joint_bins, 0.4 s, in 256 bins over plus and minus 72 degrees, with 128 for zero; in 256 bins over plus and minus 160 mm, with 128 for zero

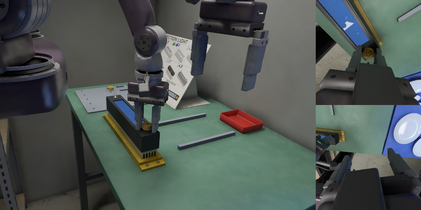R joints 23 8 22 105 0 46 -41, 382 -323 291, 0 1 -100, 30 -95 -1, 94. L joints -49 37 33 82 0 28 96, 334 -124 101, 0 0 -100, 74 -68 0, 33. Torso joints 833. Base. Camera 85 -641 405, 44 81 -39, 89 -46 5

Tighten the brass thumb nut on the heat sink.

128 128 128 128 128 128 128 255 128 128 128 128 129 129 211 91 128 128 128 128
